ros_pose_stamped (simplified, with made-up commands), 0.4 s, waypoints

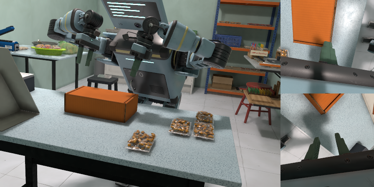R 535 -136 171, 34 0 -94, 89 -34 32, 40. L 556 135 162, 20 -20 -96, -98 -4 -20, 0. Base. Camera 1572 625 382, -88 -39 -26, -42 90 8
right_pose: {position: {x: 0.5347, y: -0.1365, z: 0.1710}, orientation: {x: 0.805, y: 0.567, z: 0.142, w: 0.097}}
right_gripper: {position: 0.0403}
left_pose: {position: {x: 0.5558, y: 0.1347, z: 0.1616}, orientation: {x: 0.707, y: -0.692, z: 0.146, w: 0.002}}
left_gripper: {position: 0.0000}
base: {forward: 0.0000, left: 0.0000, turn_left: 0.000}

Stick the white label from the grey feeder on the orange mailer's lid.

right_pose: {position: {x: 0.5348, y: -0.1363, z: 0.1715}, orientation: {x: 0.805, y: 0.568, z: 0.142, w: 0.095}}
left_pose: {position: {x: 0.5566, y: 0.1352, z: 0.1615}, orientation: {x: 0.708, y: -0.691, z: 0.145, w: 0.004}}
base: {forward: -0.0080, left: -0.0007, turn_left: -0.036}
